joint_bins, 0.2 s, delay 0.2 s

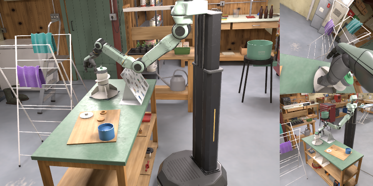R joints 35 45 80 -11 -89 15, 676 -439 289, 0 -1 -100, 60 -80 0, 56, tips 20 5 149, 19 108 150, 8 53 89, -13 48 80. Torso joints 704. Base. Camera 888 1737 982, -25 -89 -39, -95 30 -7

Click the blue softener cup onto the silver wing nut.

112 121 133 126 130 129 178 128 122 127 128 133 126 128 128 128 128 128 128 128 128 128 128
